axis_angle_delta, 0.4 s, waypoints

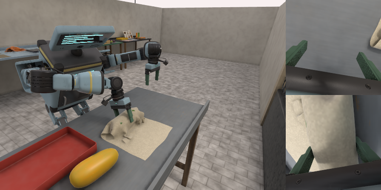R 579 -10 46, 34 3 -94, -94 -9 -34, 84. L 522 298 178, 1 0 -100, 10 -100 0, 110. Base. Camera 1122 -524 541, -58 70 -42, 76 65 3

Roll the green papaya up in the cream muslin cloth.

right position: -5.3 -0.5 -0.1; rotation: -0.09 1.00 0.00 33.2; gripper: 7.0
left position: 0.0 0.0 0.0
base: 0.0 0.0 0.0
